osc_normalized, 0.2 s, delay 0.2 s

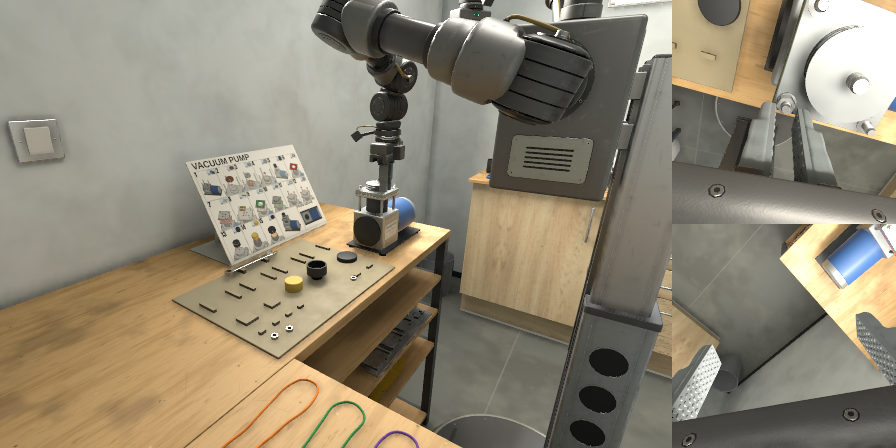R 337 -302 532, 0 0 -100, 53 85 1, 110. L 433 -10 197, 0 0 -100, 4 -100 0, 15. Base. Camera -8 886 444, 53 -78 -34, -83 -56 0

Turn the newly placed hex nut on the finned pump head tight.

[0.000, 0.000, 0.000, 0.000, 0.000, 0.000, -1.00, 0.009, 0.002, -0.033, -0.002, 0.001, 0.192, 0.72, 0.000, 0.000, 0.000]
